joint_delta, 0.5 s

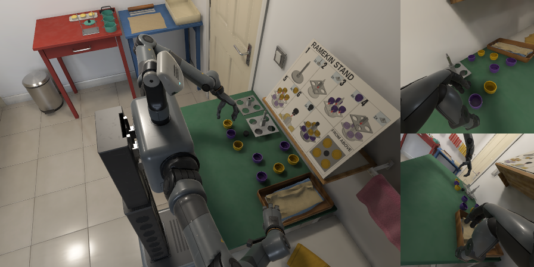R joints -25 107 -29 123 12 24 34, 377 -293 96, 21 18 -96, 39 89 25, 58, tips 17 10 124, 27 84 125, 6 84 124, -16 84 121. L joints -18 99 -9 132 92 -28 24, 416 276 131, -23 -36 -90, -95 28 13, 64, tips 16 -7 124, 27 -87 125, 6 -87 124, -16 -87 121. Torso joints 720. Base. Camera 5 -607 1148, 18 62 -77, 95 -30 -1

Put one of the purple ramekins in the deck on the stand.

R501497499498494500504501t500500500i500500500m500500500r500500500 L505246475543159313581501t500500500i500500500m500500500r500500500 T501 B500500500
